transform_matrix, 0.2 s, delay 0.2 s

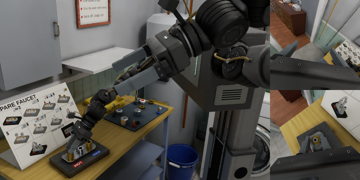R 608 -120 86, 61 23 -76, 35 -94 0, 34. L 449 419 607, 87 -7 -48, -6 -100 4, 110. Base. Camera 509 860 758, -18 -91 -37, -98 19 2
right matrix: 0.712 0.347 0.610 0.608 0.263 -0.938 0.226 -0.120 0.651 0.000 -0.759 0.086; gripper: 0.034
left matrix: 0.484 -0.064 0.873 0.449 0.001 -0.997 -0.074 0.419 0.875 0.037 -0.483 0.607; gripper: 0.110
base: 0.000 0.000 0.000

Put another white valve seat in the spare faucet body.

right matrix: 0.714 0.339 0.613 0.602 0.257 -0.941 0.221 -0.127 0.651 -0.001 -0.759 0.110
left matrix: 0.484 -0.064 0.872 0.449 0.001 -0.997 -0.074 0.419 0.875 0.037 -0.483 0.607
